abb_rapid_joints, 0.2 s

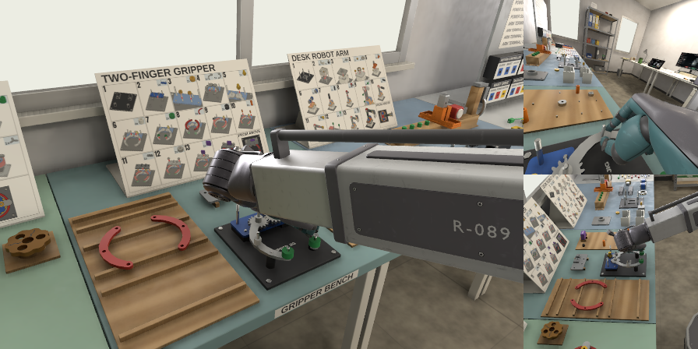R joints -16 72 116 -47 -99 154, 596 -18 49, 28 -40 -88, -59 -79 17, 0, tips 15 36 122, 16 60 122, 6 32 77, -8 29 70, -17 31 61. Torso joints 637. Base. Camera 83 401 510, 75 -45 -48, -49 -87 5
MoveAbsJ [-15.9,72.2,116.4,-47.1,-98.6,154.0], vmax, fine, tool0;
g_MoveTo 0.0;
Set_thumb [15.1,35.9,121.6];
Set_index [16.0,60.2,121.9];
Set_middle [6.4,32.2,77.0];
Set_ring [-7.9,28.7,69.6];
Set_little [-16.9,30.5,60.9];
Set_torso [637.3];
Set_base [0.0,0.0,0.0];

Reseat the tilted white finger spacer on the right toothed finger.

MoveAbsJ [-16.0,72.6,114.5,-47.1,-98.9,153.7], vmax, fine, tool0;
g_MoveTo 0.4;
Set_thumb [15.3,40.0,120.1];
Set_index [16.0,56.4,120.9];
Set_middle [6.4,33.4,76.8];
Set_ring [-8.0,28.4,68.6];
Set_little [-16.6,31.1,62.5];
Set_base [0.1,-0.1,0.0];
